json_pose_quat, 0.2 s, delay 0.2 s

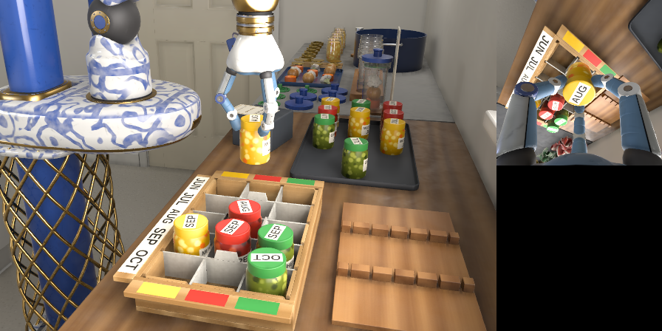R 433 -237 168, 0 0 -100, 99 15 0, 42, tips 0 -29 146, 25 14 147, -25 15 146. Base. Camera 612 -1012 427, -22 89 -39, 97 24 0
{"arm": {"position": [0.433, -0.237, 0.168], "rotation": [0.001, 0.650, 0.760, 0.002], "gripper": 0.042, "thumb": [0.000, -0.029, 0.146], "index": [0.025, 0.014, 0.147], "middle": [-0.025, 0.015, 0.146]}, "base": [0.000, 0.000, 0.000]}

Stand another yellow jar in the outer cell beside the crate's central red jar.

{"arm": {"position": [0.400, -0.336, 0.168], "rotation": [0.002, 0.637, 0.771, 0.001], "gripper": 0.028, "thumb": [0.000, -0.012, 0.140], "index": [0.004, 0.002, 0.136], "middle": [-0.005, 0.003, 0.137]}}
